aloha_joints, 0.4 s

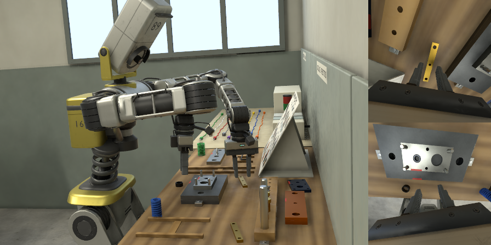R joints 97 8 -101 124 -85 78 97, 230 15 84, -7 -3 -100, 29 -96 1, 41. L joints 97 36 -113 107 -90 70 -6, 411 134 33, 0 0 -100, -97 -23 0, 32. Torso joints 414. Base. Camera 564 -1435 485, -21 96 -16, 98 21 -7
[1.690, 0.629, -1.975, 1.873, -1.574, 1.224, -0.110, 0.29, 1.694, 0.134, -1.754, 2.156, -1.484, 1.363, 1.697, 0.37, 0.414, 0.000, 0.000, 0.000]

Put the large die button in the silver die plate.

[1.690, 0.628, -1.974, 1.873, -1.574, 1.224, -0.109, 0.29, 1.603, -0.145, -1.792, 1.970, -1.536, 1.303, 2.069, 0.37, 0.414, 0.000, 0.000, 0.000]
